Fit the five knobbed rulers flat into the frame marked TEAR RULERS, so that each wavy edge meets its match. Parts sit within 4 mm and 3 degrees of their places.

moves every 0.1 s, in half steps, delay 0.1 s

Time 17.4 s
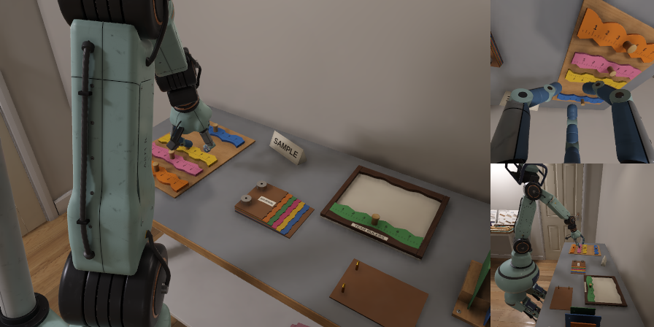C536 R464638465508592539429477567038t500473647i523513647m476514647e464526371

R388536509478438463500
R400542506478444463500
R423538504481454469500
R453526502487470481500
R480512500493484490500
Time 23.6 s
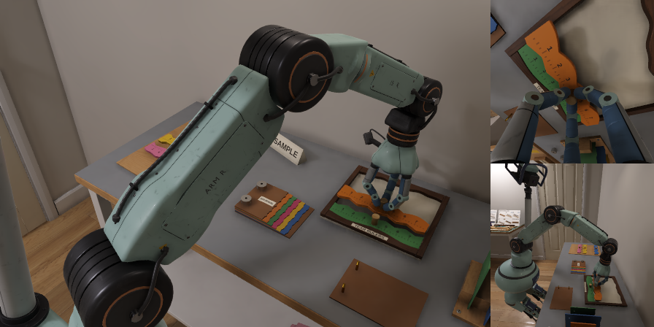C536 R572654424491599488600508494008t500488646i509506645m488506646e512557387

R500506500503498504500
R501510498
R503508499
R500506500
R500504500
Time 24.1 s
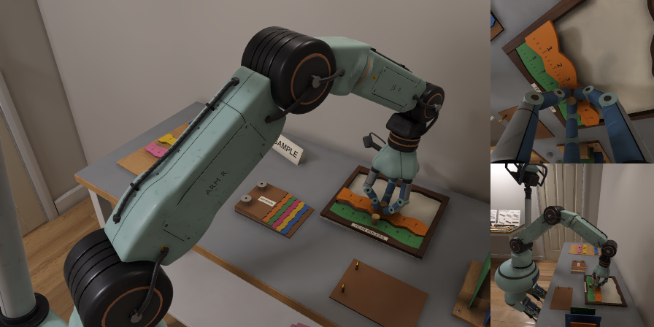C536 R573656424490599489599510497008t500488646i509506645m488506646e513558386

R501502498
R501504498497500496500
R498508499494500493500
R498508499
R496504498t499513493i485493491
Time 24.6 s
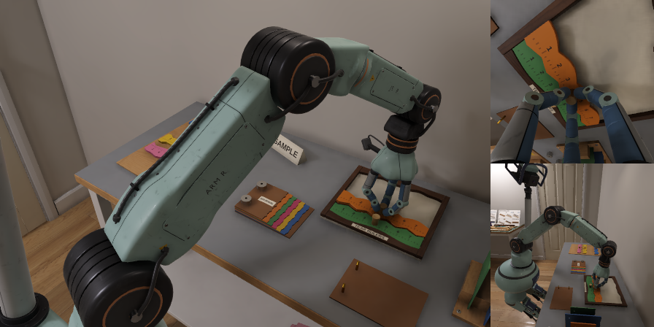C536 R573657424492599487600507497008t500488646i509506645m488506646e512558387

R498504499t499513493
R498506499t499513493
Rt499513493i486493491
Rt499513493
Rt499513493
Rt499513493
Rt499510495i489495494m514490492
Rt500503498i496498498m505497497
R501500498t500499500i501500500m499500500
Rt500497500i503501500m497501500
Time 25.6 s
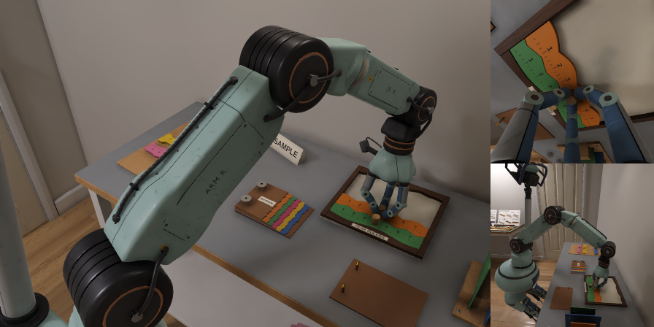C536 R572658423493599487600507497010t500488646i510506646m488507646e512558387

R500498500t500495500i504503500m496502500
Rt500486500i513508500m488507500
R500496500m490506500
R500492500i509505501m493505500
R500484500
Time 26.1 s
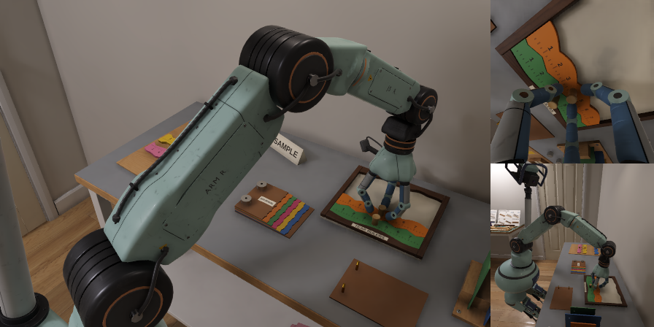C536 R572657423493599487600507497036t500474646i522513646m477512646e512558387

R496466503501500498500
R490450507502502496500
R472440522506502492500
R453438540512502488500
R430446560519502482500t500500501
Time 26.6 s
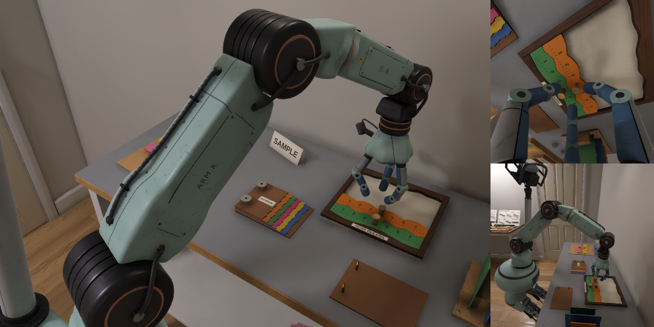C536 R568646427497600491600502496039t500472646i524514647m476514646e507551385

R413460574525502479500
R403478580529502480500
R400492581533502482500
R402500582536502484500
R401500584535502487500
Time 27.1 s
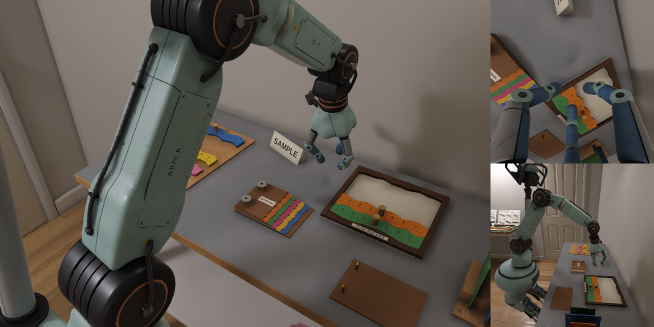C536 R544638448516597516599485492039t500472647i524514647m476514646e486536380

R400500586530500492500
R402502587525500498500
R402502587520500505500
R405502586511500510500
R404502588506500511500
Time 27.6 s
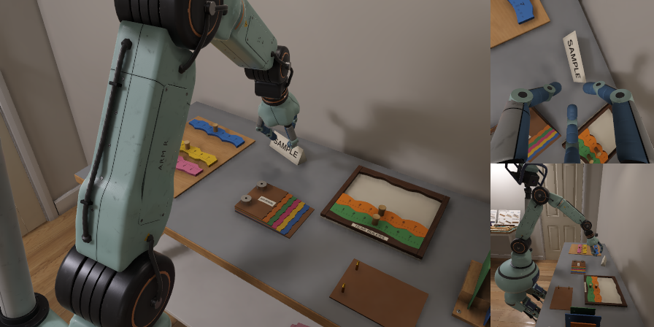C536 R517638472519591538598485487039t500472647i524514647m476514646e476533381

R406502588504500511500
R404502588503502508500
R404504588501502503500
R404516588497504496500
R405530586494506493500
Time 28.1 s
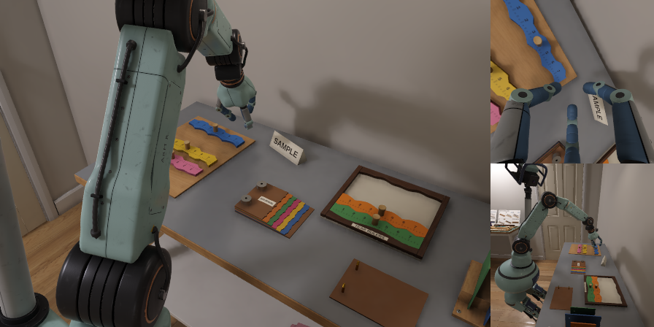C536 R491639496515591538598490485039t500472647i524514647m476514646e471539394

R413540578492506489500
R428542566493504488500
R451532543496504489500
R473520525
R491508509501500498500
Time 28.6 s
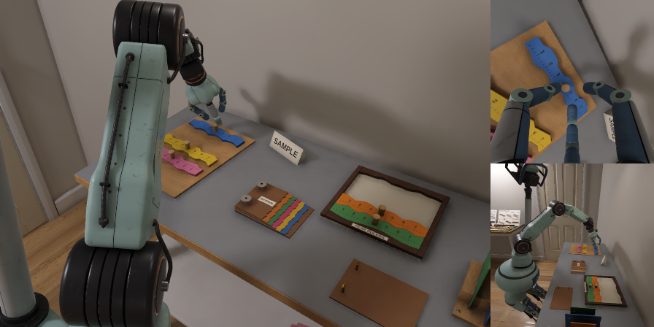C536 R471649513525592531596480481039t500472647i524514647m476514646e460555414

R497502501501500498500
hold
hold
R502506501t500506500i496497500m504498500
R504512502500498500500
